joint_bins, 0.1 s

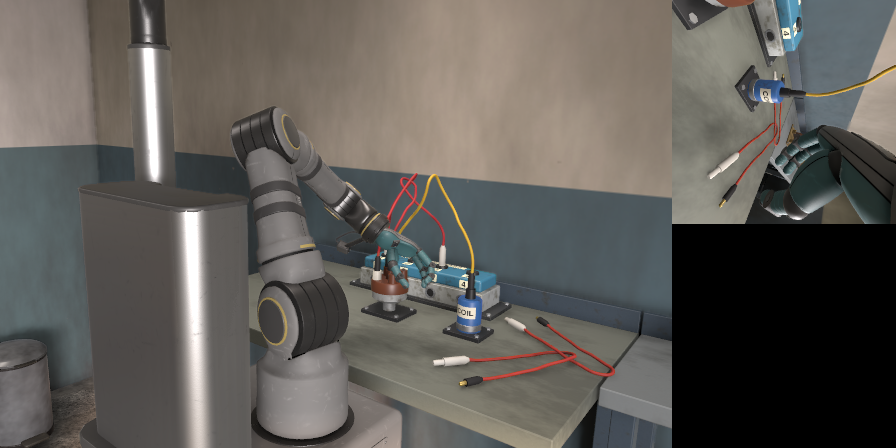R joints -82 25 -59 109 -35 68 53, 415 39 145, -34 -61 -71, 88 -47 -2, 30, tips 13 18 104, 18 61 105, 3 60 105. Torso joints 518. Base. Camera -478 -504 463, 75 63 -19, 64 -77 1

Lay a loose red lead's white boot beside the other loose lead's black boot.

138 126 127 128 129 116 124 95 128 128 128 128 128 128 128 128 128 128 128 128 128
